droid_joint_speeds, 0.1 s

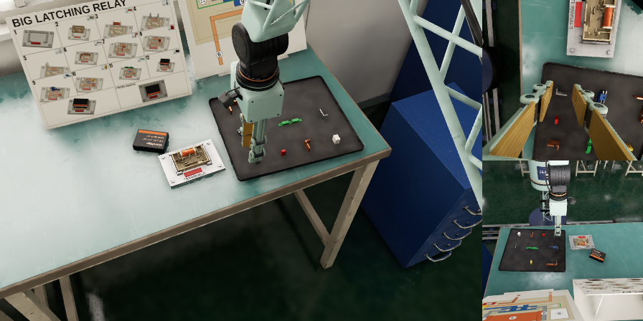R joints -6 50 108 1 22 -81, 769 79 71, 0 0 -100, 100 -6 0, 41. Torso joints 236. Camera 134 393 975, 54 -24 -81, -38 -92 2

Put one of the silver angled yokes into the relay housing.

[0.03, 0.08, 0.00, 0.00, -0.09, -0.03, 0.76, 0.000]
